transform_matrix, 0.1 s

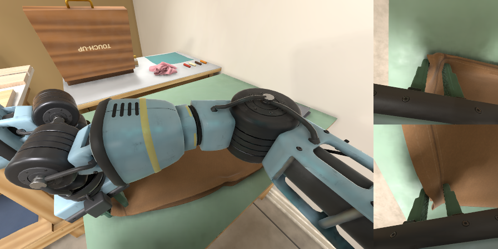R 407 132 16, 5 -11 -99, 45 -89 12, 27. L 536 192 16, 6 -10 -99, 46 -88 12, 25. Base. Head -9 39. Camera 237 -13 386, 77 -12 -63, -15 -99 0
right matrix: 0.893 0.447 0.049 0.407 0.450 -0.886 -0.107 0.132 -0.004 0.118 -0.993 0.016; gripper: 0.027
left matrix: 0.888 0.455 0.062 0.536 0.459 -0.882 -0.102 0.192 0.008 0.119 -0.993 0.016; gripper: 0.025
base: 0.000 0.000 0.000
head: -0.150 0.681

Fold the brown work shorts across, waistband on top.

right matrix: 0.893 0.447 0.055 0.408 0.450 -0.884 -0.126 0.129 -0.007 0.137 -0.991 0.013
left matrix: 0.888 0.454 0.068 0.538 0.459 -0.880 -0.120 0.190 0.005 0.138 -0.990 0.013
head: -0.149 0.682
